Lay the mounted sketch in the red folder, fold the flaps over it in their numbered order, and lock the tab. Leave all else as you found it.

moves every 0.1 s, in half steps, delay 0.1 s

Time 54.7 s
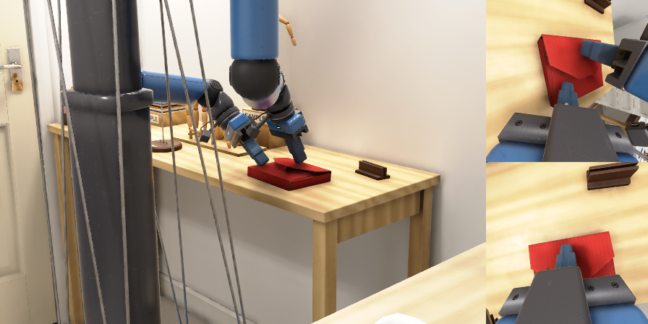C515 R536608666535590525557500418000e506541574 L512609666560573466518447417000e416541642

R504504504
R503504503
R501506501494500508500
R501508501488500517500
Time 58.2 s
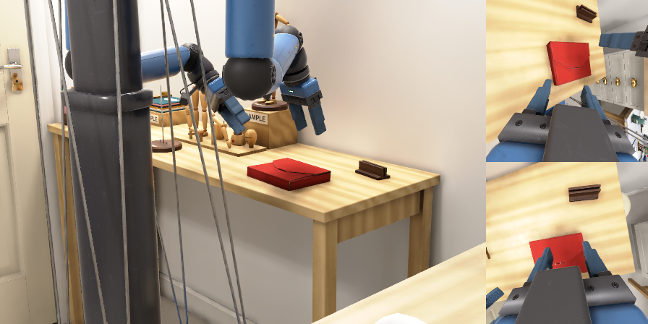C515 R541586656528594520558500418060e503540568 L499587675559573467518448417060e411541636

hold
hold
hold
hold
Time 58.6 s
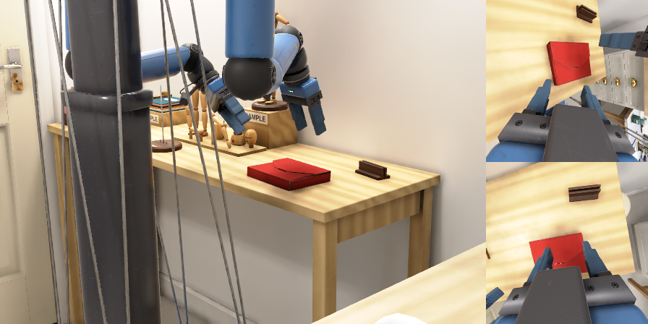C515 R541586656528594520558500418060e503540568 L499587675559573467518448417060e411541636

done
